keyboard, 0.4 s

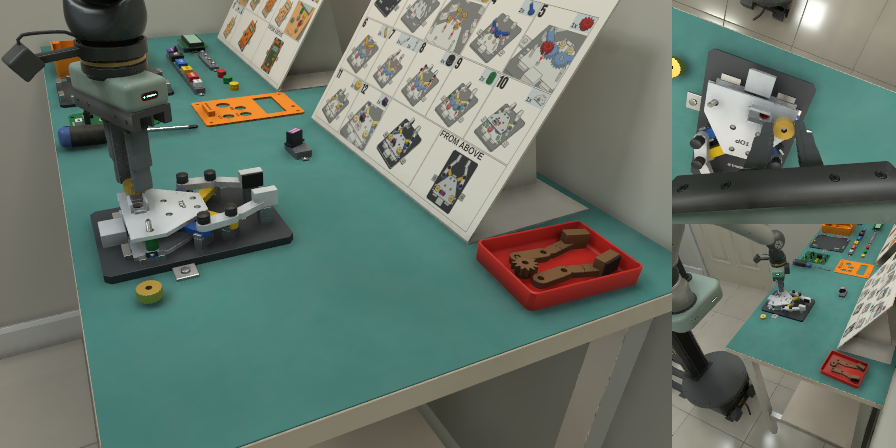R -221 302 590, 0 100 0, -76 0 65, 23. Camera 363, 1 52 85, 100 -3 0

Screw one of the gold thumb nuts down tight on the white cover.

> e47 x23
